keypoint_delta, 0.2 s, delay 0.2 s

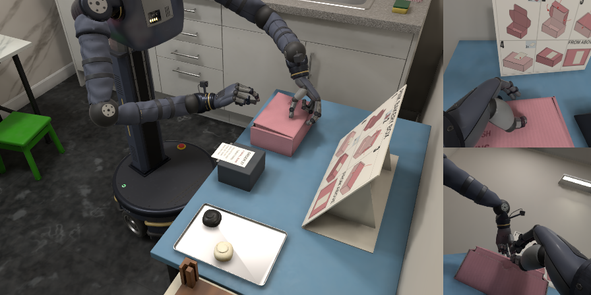R 90 778 1186, 92 40 -2, 38 -90 -22, 5, tips 15 38 125, 24 55 126, 7 60 127, -10 40 66, -21 39 59. L 242 803 1107, -41 78 -48, -91 -28 32, 46, tips 13 -17 125, 24 -78 126, 6 -78 125, -10 -40 66, -22 -39 59. Base. Camera 890, -2 64 77, 100 3 0

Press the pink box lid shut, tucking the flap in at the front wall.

R469477484502496499498504501t500500500i500500499m500496498r500500499l499500500 L492506504530513488505495497t497495498i500500500m500500500r500500500l500500500 B500500500
